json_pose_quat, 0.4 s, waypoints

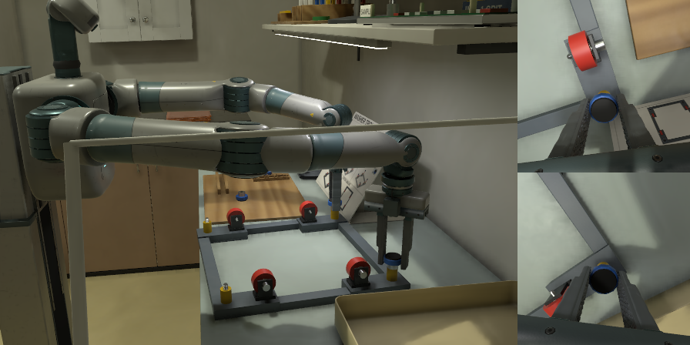R 797 -355 71, 0 0 -100, 80 -60 0, 40. L 761 23 70, 0 0 -100, 9 100 0, 40. Base. Camera 401 -1333 594, 10 95 -29, 99 -11 -3
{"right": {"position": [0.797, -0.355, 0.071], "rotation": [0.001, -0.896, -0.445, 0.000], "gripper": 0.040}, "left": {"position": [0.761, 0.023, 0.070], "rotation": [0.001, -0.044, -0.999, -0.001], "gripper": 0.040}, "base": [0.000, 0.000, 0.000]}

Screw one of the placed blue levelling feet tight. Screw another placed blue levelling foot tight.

{"right": {"rotation": [0.002, -0.758, -0.653, 0.001], "gripper": 0.055}, "left": {"position": [0.761, 0.023, 0.068], "rotation": [0.001, -0.057, -0.998, -0.001], "gripper": 0.030}}
